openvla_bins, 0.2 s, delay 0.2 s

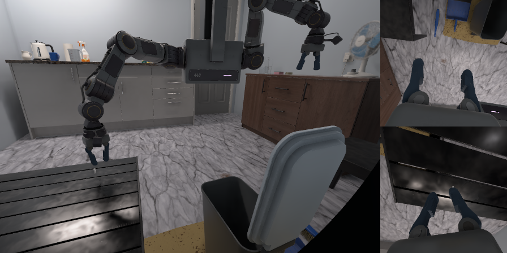R -320 116 605, 0 95 31, -68 23 -69, 21. L 515 -259 744, -1 95 32, -98 4 -17, 72. Base. Camera 839, 1 -95 -32

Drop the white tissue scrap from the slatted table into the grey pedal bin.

127 129 129 128 128 128 75 128 128 128 128 128 128 255 128 128 128
